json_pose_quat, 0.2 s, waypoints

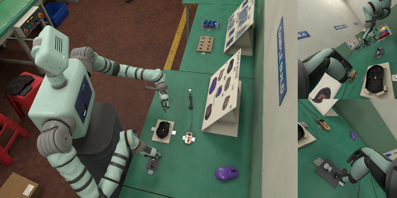R 361 -120 71, 0 0 -100, 97 -23 0, 13, tips 14 20 90, 14 57 91, 5 37 62. L 420 142 119, 8 -58 -81, -39 73 -56, 0, tips 18 -38 67, 14 -40 105, 5 -36 62. Base. Camera 529 -684 1238, -14 62 -77, 99 7 -13
{"right": {"position": [0.361, -0.120, 0.071], "rotation": [0.002, 0.783, 0.622, 0.000], "gripper": 0.013, "thumb": [0.014, 0.020, 0.090], "index": [0.014, 0.057, 0.091], "middle": [0.005, 0.037, 0.062]}, "left": {"position": [0.420, 0.142, 0.119], "rotation": [0.023, 0.201, -0.930, 0.307], "gripper": 0.000, "thumb": [0.018, -0.038, 0.067], "index": [0.014, -0.040, 0.105], "middle": [0.005, -0.036, 0.062]}, "base": [0.000, 0.000, 0.000]}

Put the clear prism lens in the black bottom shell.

{"right": {"position": [0.361, -0.120, 0.067], "gripper": 0.015, "index": [0.014, 0.058, 0.091], "middle": [0.006, 0.037, 0.062]}, "left": {"position": [0.423, 0.137, 0.090], "rotation": [0.014, 0.157, -0.944, 0.291], "thumb": [0.019, -0.037, 0.067], "index": [0.014, -0.041, 0.105], "middle": [0.005, -0.036, 0.063]}}
